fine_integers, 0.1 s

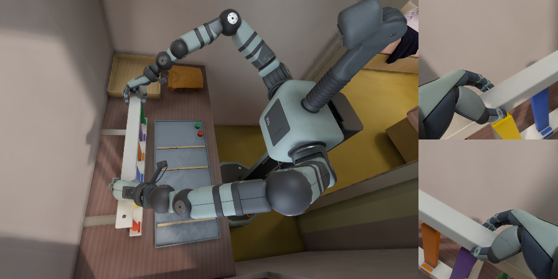R 665 -161 1081, 12 47 -87, 99 0 14, 38, tips 13 13 105, 20 64 105, 6 63 105, -9 36 47. L 667 173 1081, 12 -47 -87, -99 0 -14, 38, tips 13 -11 105, 21 -61 105, 6 -61 105, -9 -36 47. Base. Camera 546 391 1727, -22 -49 -84, -98 11 19
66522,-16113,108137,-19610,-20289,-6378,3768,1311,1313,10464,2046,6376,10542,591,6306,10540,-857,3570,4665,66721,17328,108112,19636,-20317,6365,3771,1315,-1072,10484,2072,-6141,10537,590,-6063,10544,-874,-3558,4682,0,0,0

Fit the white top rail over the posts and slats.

66481,-16256,108054,-19629,-20276,-6243,2283,1483,4140,9667,1885,4903,10248,510,4821,10053,-855,3573,4657,66695,17346,108169,19602,-20235,6322,2294,1615,-3972,9684,1772,-4641,10137,490,-4663,10044,-874,-3658,4682,2,0,1
